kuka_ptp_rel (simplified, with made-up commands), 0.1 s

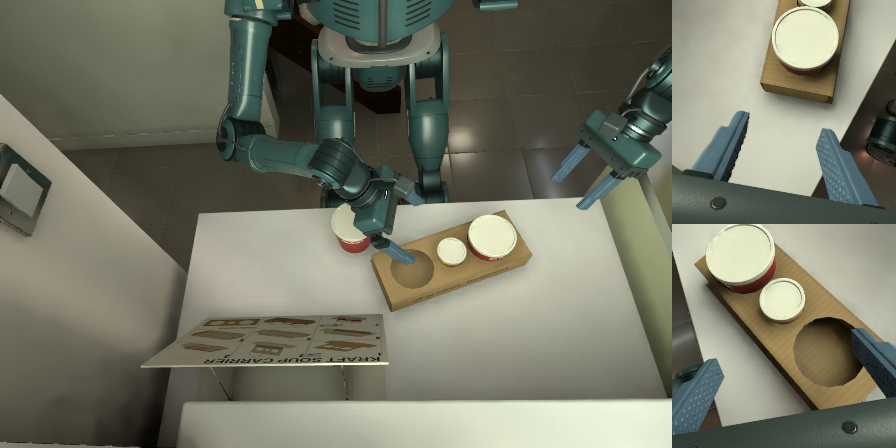R joints 45 13 -42 98 -120 86 -22, 477 41 120, 13 61 -78, 98 -20 1, 110. L joints 76 85 -76 115 -77 62 -46, 428 314 158, 29 -43 -85, -93 -33 -15, 59. Torso joints 286. Base. Camera 835 -27 802, -48 -9 -88, -2 100 -9

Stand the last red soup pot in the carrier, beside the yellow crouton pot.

R: PTP_REL {A1 -2.90, A2 3.52, A3 1.93, A4 4.67, A5 0.24, A6 -0.80, A7 1.42}
